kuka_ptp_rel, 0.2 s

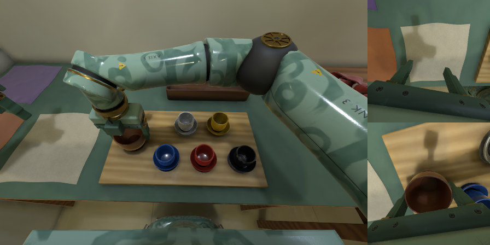R joints 104 -15 -95 81 -120 102 -116, 397 159 64, -1 1 -100, 0 -100 -1, 89. L joints 103 86 -78 111 137 -124 53, 425 456 143, 1 0 -100, -27 -96 0, 73. Torso joints 217. Base. Head 0 56. Camera 192 0 438, 56 0 -83, 0 -100 0

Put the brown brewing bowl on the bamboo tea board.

R: PTP_REL {A1 0.01, A2 -0.05, A3 0.00, A4 -0.13, A5 0.05, A6 0.01, A7 -0.10}
R: GRIP(109.8)
